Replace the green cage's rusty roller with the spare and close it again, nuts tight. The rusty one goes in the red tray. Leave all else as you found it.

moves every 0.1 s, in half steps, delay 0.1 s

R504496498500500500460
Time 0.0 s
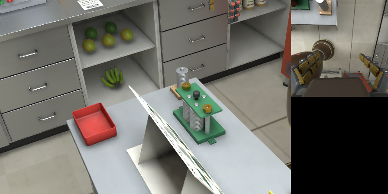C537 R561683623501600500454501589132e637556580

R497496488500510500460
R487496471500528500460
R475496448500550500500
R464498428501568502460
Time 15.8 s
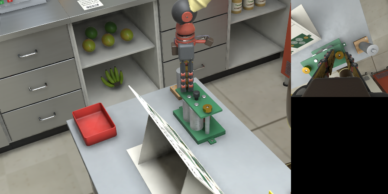C537 R518706543500600500510500600038e601573555

R504496500500608500500
R503496501500608500500
R502498499500608500500
R502498499500610500500
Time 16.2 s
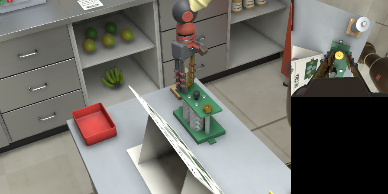C537 R518706543500600500580500560038e602573555

R502496499498610501500
R503496501498608501500
R504496500500600500482
R504496500500566500500
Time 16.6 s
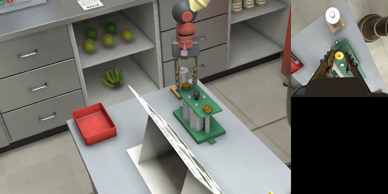C537 R518706543500600500598500483038e602573555

R502496499500528500500
hold
Re490498498
hold
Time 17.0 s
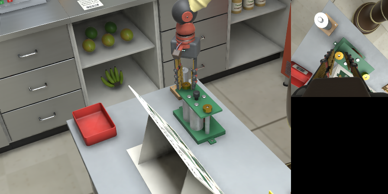C537 R518706543501600500593500462034e602573555

hold
hold
hold
R504496498500458500500
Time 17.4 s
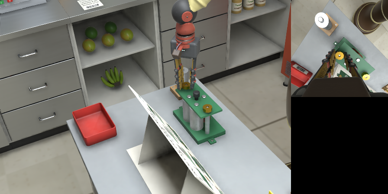C537 R518706543500600500593500462029e601573555

R504496498500414500500
R505496498500400500500
R505496498500398500500
R505496498500398500500
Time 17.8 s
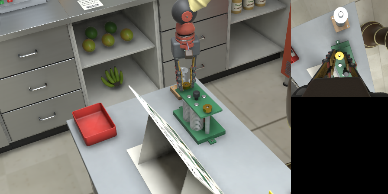C537 R518706543500600500598500521029e601573555

R505496498501398502500
R506496499501398502500
R506496499500396500500
R506496499502396499500
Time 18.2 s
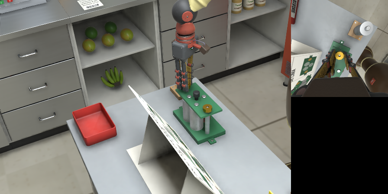C537 R518706543500600500555500583029e602573555

R506496499502398499500
R506496499502398499500
R506496499502398499500
R506496499502398499500
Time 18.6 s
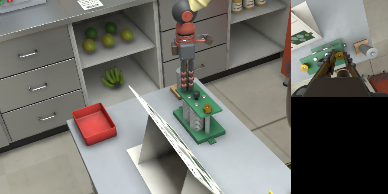C537 R518706543500600500481500598029e602573555

R506496499503398501500
R506496499503398501500
R506496499503398501500
R506496499503396501500
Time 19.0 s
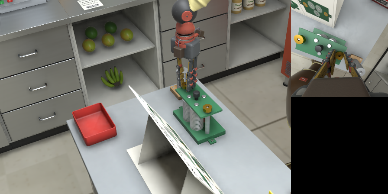C537 R518706543500600499418501557029e602573555

R504496500503396501500
R504496500503398501500
R504496500503398503500
R504496500503398503500
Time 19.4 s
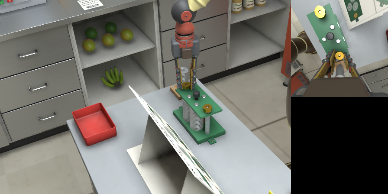C537 R518706543501600499401501484029e601573555

R504496500501398502500
R504496500501396502500
R504496500501396502500
R504496500500398500500
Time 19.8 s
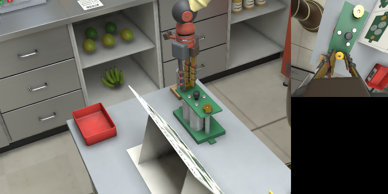C537 R518706543500600500441500419029e602573555

R504496500500406500510
R504496500501442502509
hold
R504496498500502500500
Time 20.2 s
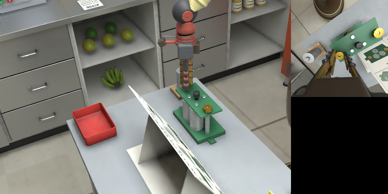C537 R518706543500600500492500400030e602573555

R502498499500512500500
R502498499500548500500
R502498499500588500500
R503496501500606500500
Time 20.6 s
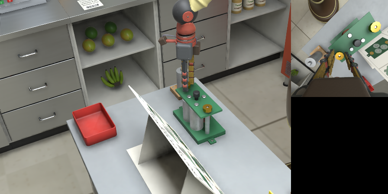C537 R518706543500600500466500406038e602573555

R503496501498608501500
R503496501498608501500
R503496501500610500500
R502496499500610500500
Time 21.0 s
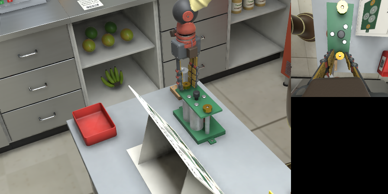C537 R518706543500600500413500451038e602573555

R502498499498608501500
R502498499498608501500
R503496501499608498500
R502496499499608498500
